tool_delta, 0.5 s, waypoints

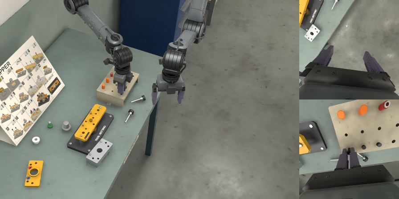R -17 1371 1388, 1 100 0, 36 0 93, 11. L 168 1168 1139, 0 100 0, 99 0 15, 94. Base. Camera 1461, 6 72 70, 100 -8 0

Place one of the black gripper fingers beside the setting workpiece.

R511459439501500493489 L500500500 B500500500
